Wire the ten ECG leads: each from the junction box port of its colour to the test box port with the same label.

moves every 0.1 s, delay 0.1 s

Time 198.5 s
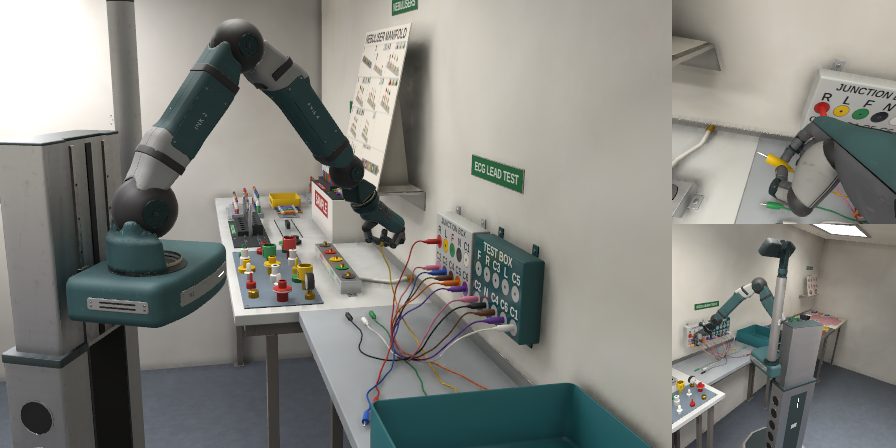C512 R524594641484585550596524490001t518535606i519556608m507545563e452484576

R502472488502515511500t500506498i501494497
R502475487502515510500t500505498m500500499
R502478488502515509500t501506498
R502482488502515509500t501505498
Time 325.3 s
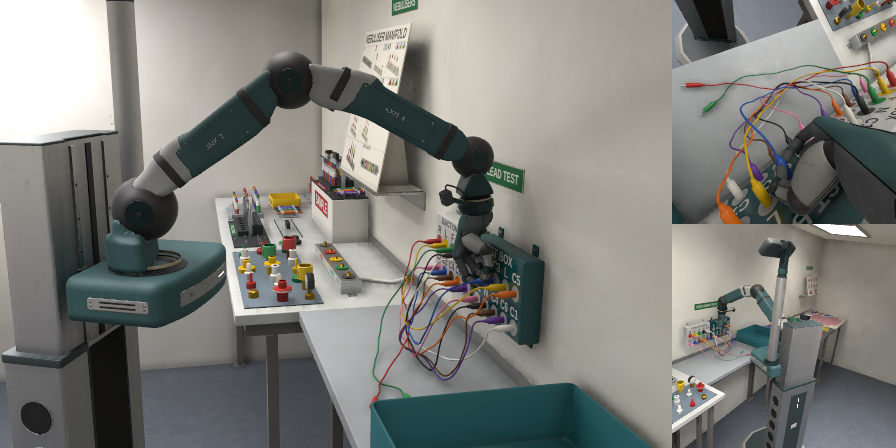C512 R568593555536577447471563572000t518535606i519556608m507545563e479500555

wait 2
R502499500
R503499500
R505499500
R506499501
R506499501
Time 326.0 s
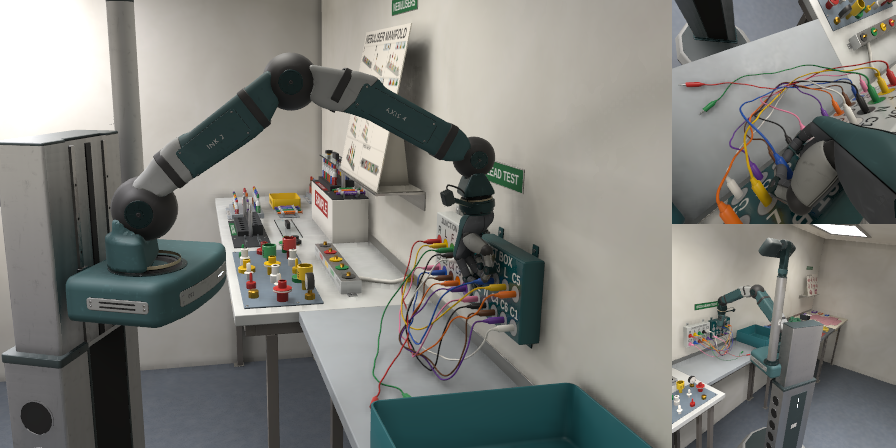C512 R569593555536577447471563572000t519536606i519556608m507545563e480501555

R506499501
R507499500
R508498501
R508499501t500515492i504483488
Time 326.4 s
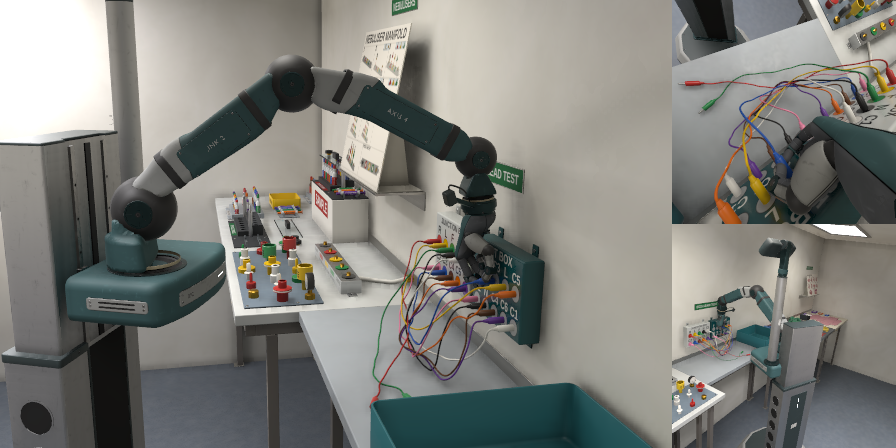C512 R570593555536577447471563572000t520536606i519556608m507545563e481502555

R508499501
hold
R506498500
hold
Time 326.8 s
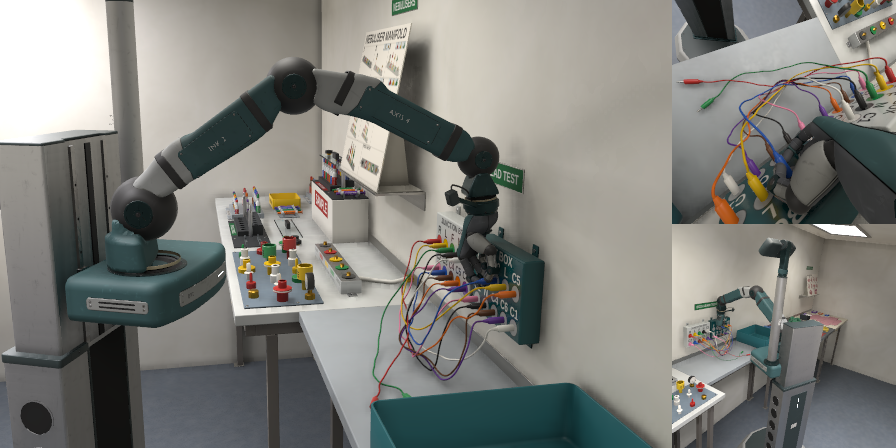C512 R571593556536577447471563572000t521536606i519556608m507545563e481503556

hold
R504499500t499511495i503487492
R501497500t500503499i501496498
R495492502t500499500i500501500
R489485504500502499500t500496500i500503499
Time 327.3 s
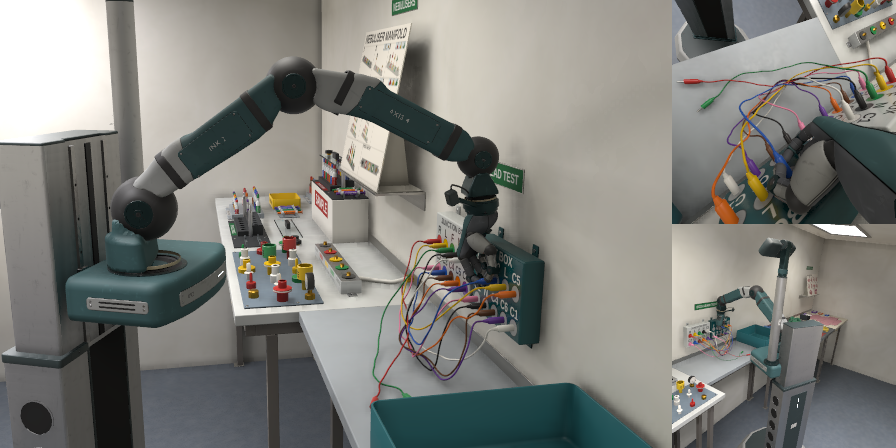C512 R571592556536577447471563572000t521536606i518557608m507545563e480501556

R480479502501506497500t500494500i499505499
R475476498502511496500t499493501i499508499m500499505
R476480494503515495500t498496500i499506500m500498507
R479484491503516495500t498498500m500498508
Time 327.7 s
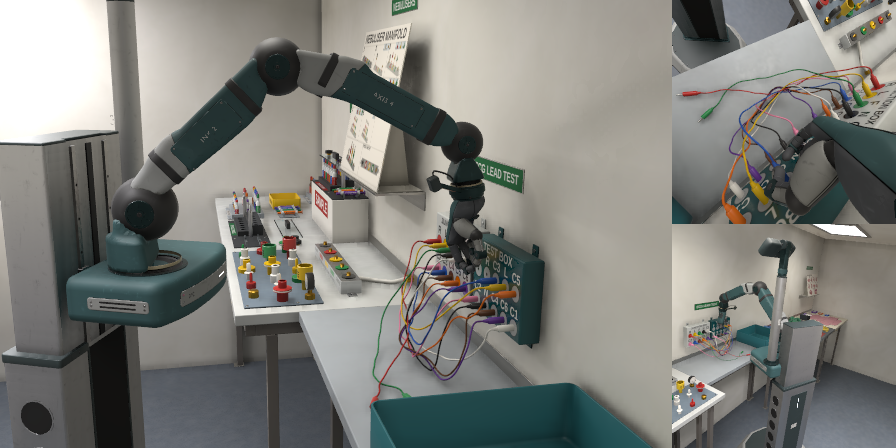C512 R562583556534576445483563576010t520530606i518564607m507544566e470491554

R480488489504517495500t498499500m499500506
R481490488504517495500m499501504
R481492487504517495500
R481493487504516495500
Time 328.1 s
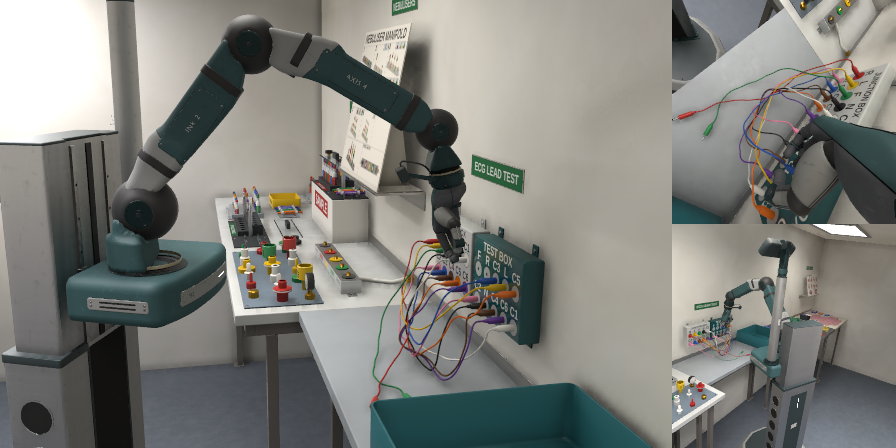C512 R553579551526577442507559581011t518528606i517566608m506544573e460483552

R481494488504516494500m500500501
R480496488505516494500
R480497488505516495500
R480498488505516495500
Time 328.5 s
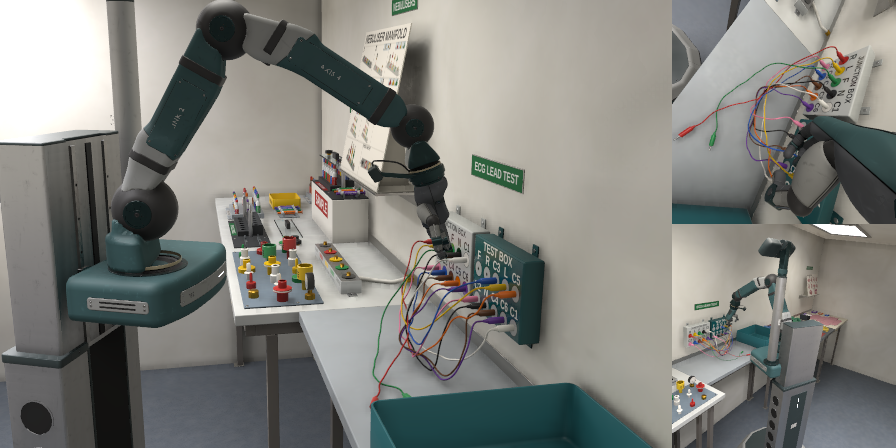C512 R545577546519579441531552580012t518528606i517566608m506544574e450478550

R480499487505516494500
R480501488505516494500
R480503488506516495500
R481505488506516495500
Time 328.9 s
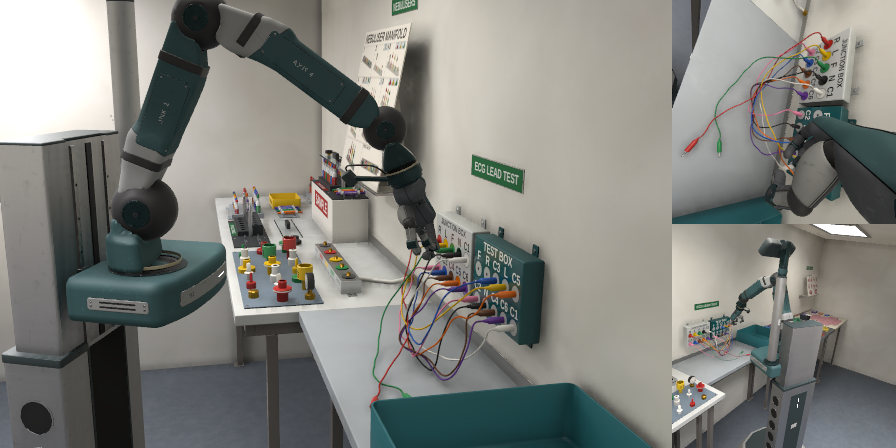C512 R537577541513582444551543574012t518528606i517566608m506543574e442475548

R481507489506516494500
R481509489506516494500
R482512489506515494500
R484515489506515494500
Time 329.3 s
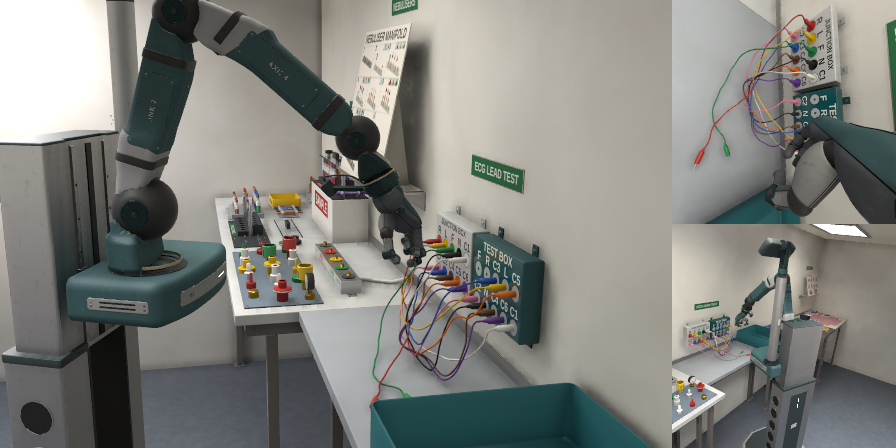C512 R529580537507586449571532563012t518528606i517566608m506543574e435473547

R485519489506515494500
R485523490507515494500
R487529491507515494500
R489536491507515493500
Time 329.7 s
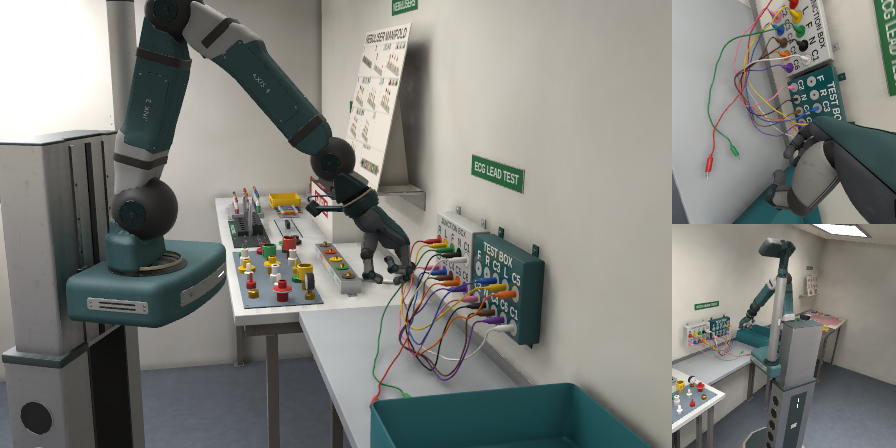C512 R522588533504590456586519547012t518528606i517566608m506543574e433473546

R491543491507514493500
R493548493506512494500
R495551495505510495500
R497552496504508496500
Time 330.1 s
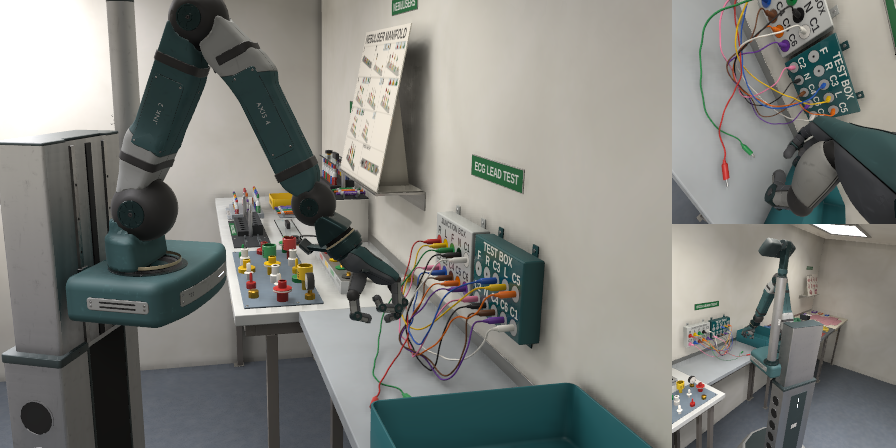C512 R518608530505594466596506528012t518528606i517566608m506544574e452479542

R499549497503505497500
R499545498502503497500
R499536499501502498500
R499526500
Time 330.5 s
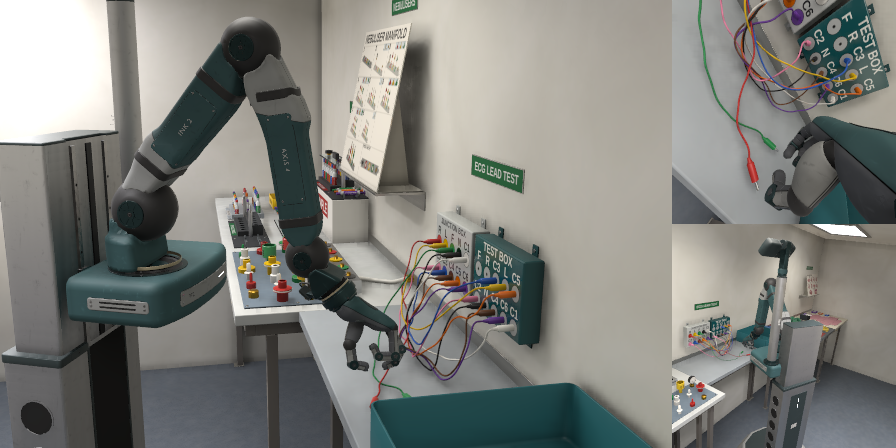C512 R517629529506595469598500521012t518528606i517566608m506544574e471492538

R500513500
hold
R500500500
hold
